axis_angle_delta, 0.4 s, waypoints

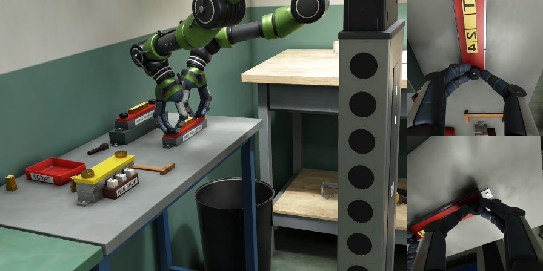R 451 -125 52, -1 -1 -100, -38 -93 2, 17, tips 0 -17 144, 12 16 146, -12 16 146. L 448 49 51, 1 -1 -100, -99 15 -1, 16, tips 0 17 144, 12 -16 146, -12 -17 146. Base. Camera -350 1433 519, 43 -85 -30, -90 -43 -6

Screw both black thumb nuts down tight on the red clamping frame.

right position: 0.1 0.0 0.0; rotation: 0.01 -0.01 -1.00 35.7; gripper: 0.2; thumb: 0.0 0.6 -0.2; index: 0.0 -0.5 -0.1; middle: 0.0 -0.4 -0.1
left position: 0.1 0.2 0.0; rotation: 0.02 0.01 -1.00 34.2; gripper: 0.2; thumb: 0.0 -0.6 -0.3; index: 0.0 0.3 -0.1; middle: 0.0 0.4 -0.2
base: 0.0 0.0 0.0
